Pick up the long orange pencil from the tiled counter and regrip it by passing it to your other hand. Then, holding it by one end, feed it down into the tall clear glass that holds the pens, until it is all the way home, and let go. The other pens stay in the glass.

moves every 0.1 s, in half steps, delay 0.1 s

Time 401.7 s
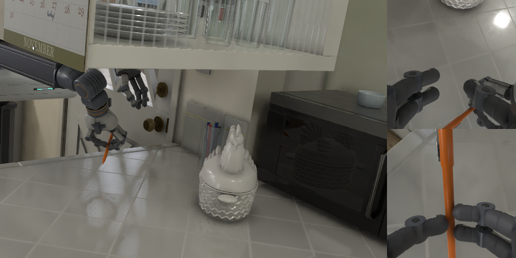C515 R452614584520583552598487484004t500488629i512509630m488509630e419560567 L468580599542582462459480411026t500522645i512479647m488479647e426534640

R509480506524532500500 L492498499483486487500
R509480506524534500500 L492498499483486487500
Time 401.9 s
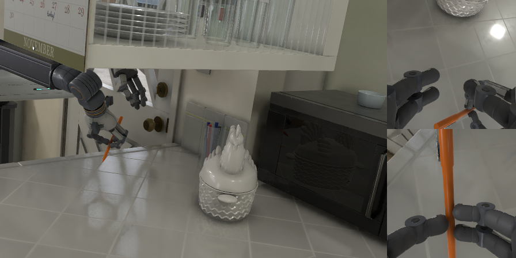C515 R453612585526578556595489472004t500488629i512509630m488509630e417561565 L467580598547578459462476411026t500522645i512479647m488479647e422536642

R509478506526534501500 L492498499483486487500
R511480505526532501500 L492498499482486488500
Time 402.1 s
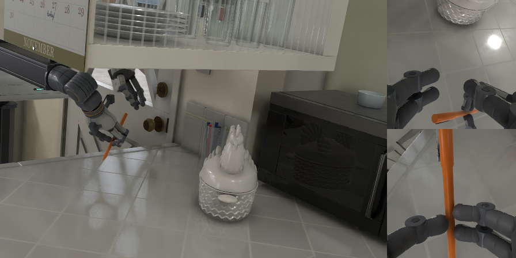C515 R454610585533573560591492460004t500488629i512509630m488509630e414562564 L467580598553573457466472410026t500522645i512479647m488479647e418539643

R511480505524532500500 L493498497482486488500
R509480506524534500500 L490498497483486487500
